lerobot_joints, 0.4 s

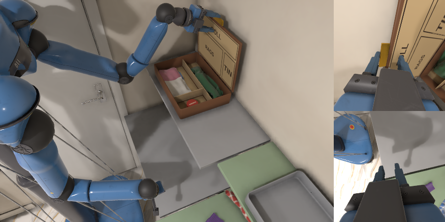R joints 19 -16 103 18 -83 -112, 354 -236 122, 17 27 -95, 98 0 18, 31. L joints -11 51 96 -10 -79 -84, 785 116 705, 93 0 -37, -37 0 -93, 52. Torso joints 839. Base. Camera 303 -669 1196, 20 63 -75, 93 -36 -5
{"right_j1.pos": 18.9, "right_j2.pos": -16.1, "right_j3.pos": 103.5, "right_j4.pos": 18.4, "right_j5.pos": -83.3, "right_j6.pos": -111.8, "right_grip.pos": 33, "left_j1.pos": -11.2, "left_j2.pos": 50.8, "left_j3.pos": 95.8, "left_j4.pos": -10.4, "left_j5.pos": -79.1, "left_j6.pos": -83.8, "left_grip.pos": 55, "t1.pos": 839.3, "forward.pos": 0.0, "left.pos": 0.0, "turn_left.pos": 0.0}

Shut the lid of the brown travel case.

{"right_j1.pos": 18.7, "right_j2.pos": -16.0, "right_j3.pos": 103.4, "right_j4.pos": 18.3, "right_j5.pos": -83.4, "right_j6.pos": -111.7, "right_grip.pos": 33, "left_j1.pos": -11.4, "left_j2.pos": 50.3, "left_j3.pos": 98.2, "left_j4.pos": -10.1, "left_j5.pos": -83.4, "left_j6.pos": -84.1, "left_grip.pos": 54, "t1.pos": 839.0, "forward.pos": 0.0, "left.pos": -0.1, "turn_left.pos": 0.0}
